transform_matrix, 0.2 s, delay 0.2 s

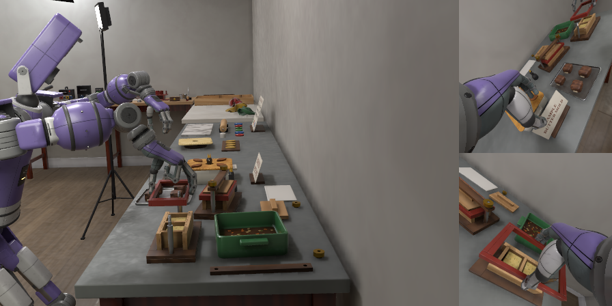R 594 -347 152, 0 0 -100, 100 -1 0, 89, tips 14 -5 124, 24 99 125, 7 100 126, -10 42 56. L 468 285 218, -1 -1 -100, -85 52 0, 54, tips 15 -12 125, 24 -81 125, 7 -81 125, -10 -40 66. Base. Camera 758 -1531 490, -1 98 -20, 100 0 -3
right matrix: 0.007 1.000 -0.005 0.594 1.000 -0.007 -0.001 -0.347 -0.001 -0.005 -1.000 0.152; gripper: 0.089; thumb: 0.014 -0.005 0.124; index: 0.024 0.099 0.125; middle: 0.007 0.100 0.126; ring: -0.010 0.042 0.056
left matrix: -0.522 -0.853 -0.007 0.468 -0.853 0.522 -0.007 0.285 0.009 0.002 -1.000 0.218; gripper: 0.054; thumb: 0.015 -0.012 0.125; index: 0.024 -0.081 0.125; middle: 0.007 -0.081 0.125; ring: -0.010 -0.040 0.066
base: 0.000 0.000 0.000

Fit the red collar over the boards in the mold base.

right matrix: 0.009 1.000 0.002 0.600 1.000 -0.009 -0.006 -0.354 -0.006 0.002 -1.000 0.142; gripper: 0.074; thumb: 0.015 0.012 0.126; index: 0.024 0.088 0.126; middle: 0.006 0.094 0.126
left matrix: -0.522 -0.853 -0.006 0.468 -0.853 0.522 -0.007 0.285 0.010 0.002 -1.000 0.218
